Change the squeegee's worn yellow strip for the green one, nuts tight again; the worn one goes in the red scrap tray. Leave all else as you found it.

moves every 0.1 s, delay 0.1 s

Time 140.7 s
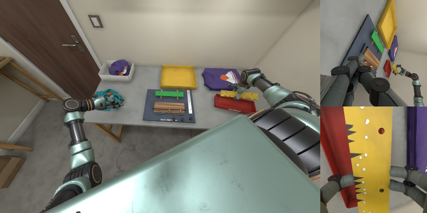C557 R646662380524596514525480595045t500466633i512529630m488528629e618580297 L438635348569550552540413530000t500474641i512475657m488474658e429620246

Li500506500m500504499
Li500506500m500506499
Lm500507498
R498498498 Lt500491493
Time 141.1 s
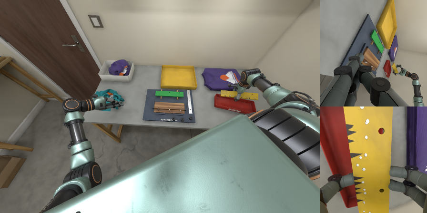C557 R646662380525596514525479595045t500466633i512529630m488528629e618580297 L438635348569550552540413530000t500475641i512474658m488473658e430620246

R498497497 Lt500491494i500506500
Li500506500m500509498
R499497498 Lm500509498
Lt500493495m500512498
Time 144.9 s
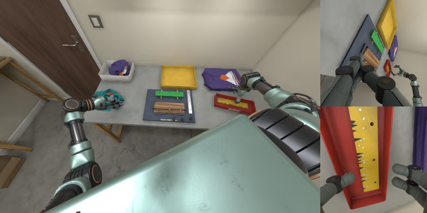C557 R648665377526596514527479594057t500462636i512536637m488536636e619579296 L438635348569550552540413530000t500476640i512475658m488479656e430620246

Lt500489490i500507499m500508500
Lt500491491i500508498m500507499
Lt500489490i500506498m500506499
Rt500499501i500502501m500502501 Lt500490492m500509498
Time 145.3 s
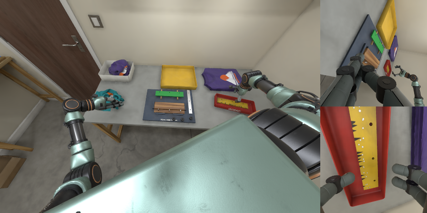C557 R648663377526596514527479594057t500462635i512536637m488536637e620578295 L438635348569550552540413530000t500478640i512478657m488477658e430620246

Rt500490507i500510506m500510506 Lt500488491i500504499m500509498
Rt500476511i500524510m500524510 Lt500490493i500505499m500509497
Rt500469508i500529508m500529508 Lt500488492i500504500
Rt500475503i500525504m500525504 Lt500490493i500506500m500507497
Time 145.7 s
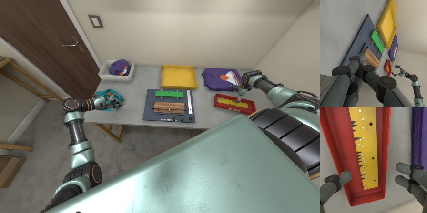C557 R648663377526596514527479594080t500451643i512548643m488548643e620578295 L438635348569550552540413530000t500477640i512478656m488477658e430620246

Rt500486499i500515500m500514500 Lt500490492i500505500m500508497
Lt500489490i500506500m500507499
Lt500491492i500505500
Rt500499500m500501500 Lt500493493m500506500
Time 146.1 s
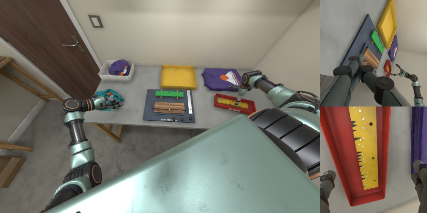C557 R648663377526596514527479594126t500426645i512574646m488573647e620578295 L438635348569550552540413530000t500475640i512475657m488480656e430620246

R493498499500499500500t500511500i500491500m500492500 Lt500491491i500506499
R482498501501498501500t500513500i500488500m500488500 Lt500490490i500505499
R468497503502496502500t500511500i500488500m500489500 Li500505499m500509499
R455497505503494503500t500508500i500489500m500490500 Lt500490491i500505499m500506500
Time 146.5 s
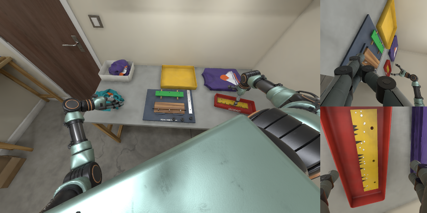C557 R645663378525596515526479594114t500434646i512566647m488566647e620577295 L438635348569550552540413530000t500476639i512476657m488479657e430620246

R447497505503494503500t500506500i500489500m500489500 Lt500491492i500505498m500508499
R446498505504494503500t500506500i500489500m500489500 Lt500489491i500505498m500506499
R446498506504493503500t500505500i500489500m500490500 Lt500491493m500507498
R445497507504493503500t500506500i500488500m500489500 Lt500489491m500506498
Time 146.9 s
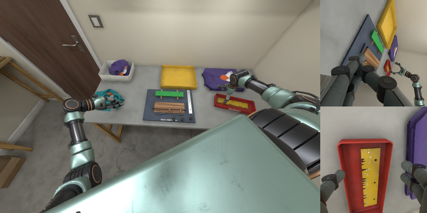C557 R624663381520596521518475595092t500443646i512552647m488553647e621578294 L438635348569550552540413530000t500476639i512478656m488479657e430620246

R446497507504494503500t500507500i500490500m500490500 Lt500487490i500504500m500507497
R447498506504494503500t500508500i500495500m500496500 Lt500491493m500510497
R447499506504493503500t500509500i500497500m500496500 Lt500490493i500505500m500506498
R446500506504493503500t500501500i500499500m500500499 Lt500492493i500506500
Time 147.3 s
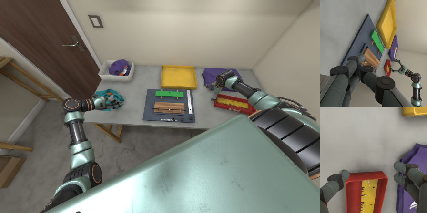C557 R600662384513595529510470595073t500451646i512541647m488542647e615589293 L438635348569550552540413530000t500475639i512476656m488480655e430620246

R446500507501496502500t500507500i500491499m500491499 Lt500490492m500505500
R447501507496498502500t500501500i500499500m500499500 Lt500492493i500506500
R447502508493499502500t500504499i500501500 Lt500491491
R445503508492500502500 Lt500489489i500506499m500507500
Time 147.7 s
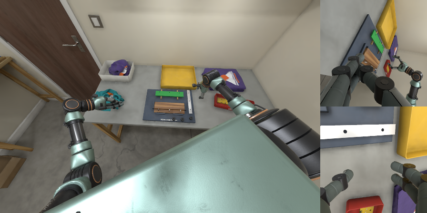C557 R574663388507596528504471596063t500457646i512537647m488538647e594608298 L438635348569550552540413530000t500475639i512475657m488479656e430620246

R446502508492500502500t500502500m500501500 Lt500492492i500505499
R445502507492500502500
R445503507492500502500 Lt500488489i500505499m500508498
R445503507492500502500 Lt500489491i500505499m500507498
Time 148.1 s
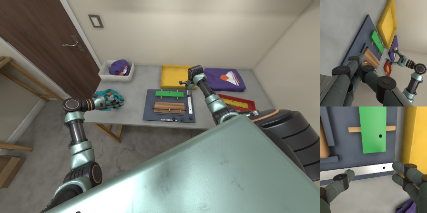C557 R554664391505598518505482598063t500459646i512539647m488539647e575613305 L438635348569550552540413530000t500476639i512477657m488479657e430620246

R447503508492500502500 Lt500491493m500508498
R448503507492500502500 Lt500490492i500506499m500506498
R454503506493500502500 Lt500492494i500505500m500505498
R465502504495500501500 Lt500491493
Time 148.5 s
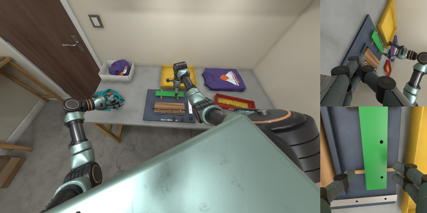C557 R530667395502600505505495600062t500459646i512539647m488539647e552609315 L438635348569550552540413530000t500476639i512477656m488480656e430620246

R480500502 Lt500490492m500505499
R493499500500500501500 Lt500492493i500505500m500505500
Lt500491491i500506499
Li500505499m500506500
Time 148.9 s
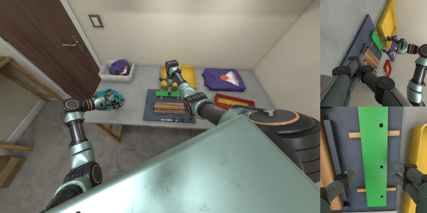C557 R520667396500600500505500600062t500459646i512539647m488539647e544604320 L438635348569550552540413530000t500475639i512475657m488480655e431620246

Lt500490491m500506500
Li500505499
Li500506498m500510498
R501499499 Lt500492493i500505499m500509498
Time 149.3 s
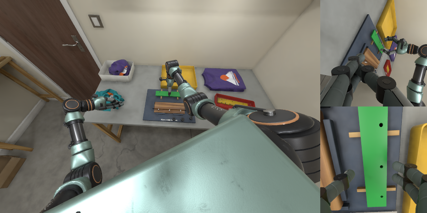C557 R520667396500600500505500600062t500459646i512539647m488539647e544604320 L438635348569550552540413530000t500476639i512476657m488479657e430620246

Lt500489491m500508497
R501499499 Lt500487490m500505498
Lt500490492i500505500
Lt500488490
